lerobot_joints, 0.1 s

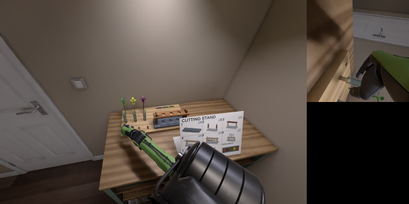R joints 3 16 86 -22 -55, 585 -332 75, 59 -66 -47, 74 67 0, 15, tips 15 26 125, 15 68 125, 6 43 75, -10 40 66. Torso joints 857. Base. Head -49 40. Camera 106 -64 761, 51 -57 -64, -75 -66 0
{"j1.pos": 2.7, "j2.pos": 16.3, "j3.pos": 85.9, "j4.pos": -21.6, "j5.pos": -55.0, "grip.pos": 16, "thumb_x.pos": 15.1, "thumb_y.pos": 25.7, "thumb_z.pos": 124.6, "index_x.pos": 15.5, "index_y.pos": 68.2, "index_z.pos": 125.0, "middle_x.pos": 5.8, "middle_y.pos": 43.2, "middle_z.pos": 74.6, "ring_x.pos": -10.1, "ring_y.pos": 40.0, "ring_z.pos": 66.2, "t1.pos": 856.6, "forward.pos": 0.0, "left.pos": 0.0, "turn_left.pos": 0.0, "pan.pos": -48.6, "tilt.pos": 40.1}

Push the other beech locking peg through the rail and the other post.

{"j1.pos": 2.7, "j2.pos": 15.7, "j3.pos": 84.5, "j4.pos": -20.0, "j5.pos": -55.2, "grip.pos": 16, "thumb_x.pos": 14.8, "thumb_y.pos": 26.3, "thumb_z.pos": 124.9, "index_x.pos": 15.3, "index_y.pos": 68.4, "index_z.pos": 124.9, "middle_x.pos": 5.7, "middle_y.pos": 43.1, "middle_z.pos": 74.6, "ring_x.pos": -10.1, "ring_y.pos": 39.9, "ring_z.pos": 65.7, "t1.pos": 856.6, "forward.pos": 0.0, "left.pos": 0.0, "turn_left.pos": 0.0, "pan.pos": -48.6, "tilt.pos": 40.1}
